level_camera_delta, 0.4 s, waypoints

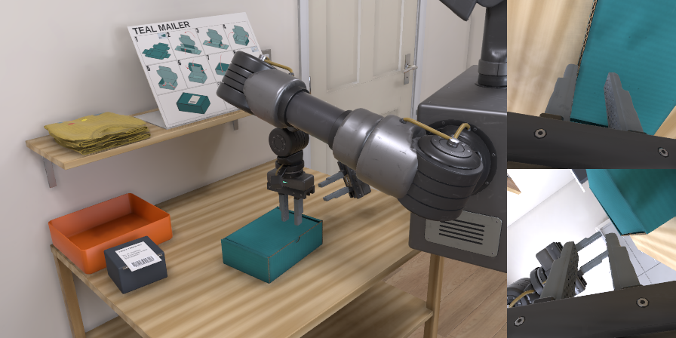R 167 577 1258, -88 20 -42, 31 93 -21, 30. L 63 586 1128, 0 100 0, -78 0 62, 29. Camera 714, -2 37 93, 100 6 0

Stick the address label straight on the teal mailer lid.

R504477520514475464500 L436483471507503508503
